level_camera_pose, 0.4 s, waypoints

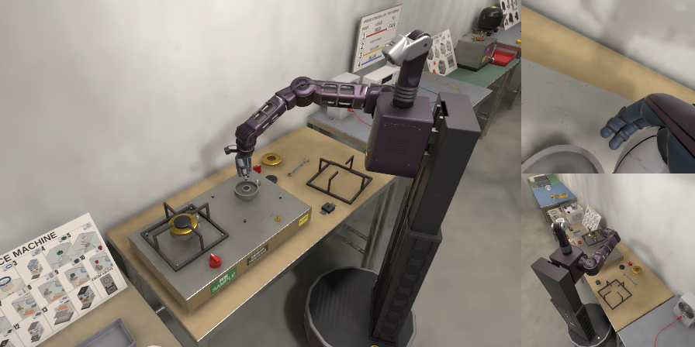R -68 869 1115, 13 93 -35, -31 37 87, 42, tips 12 12 106, 18 69 107, 4 65 107, -10 49 97, -22 54 90. Base. Camera 1030, 0 61 79, 100 0 0
R483717529513593465469537587042t500500500i500500500m500500500r500500500l500500500 B500500500

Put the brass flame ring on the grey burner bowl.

R483717529513593465469537587081t501477498i502520497m502525499r502484461l503479460
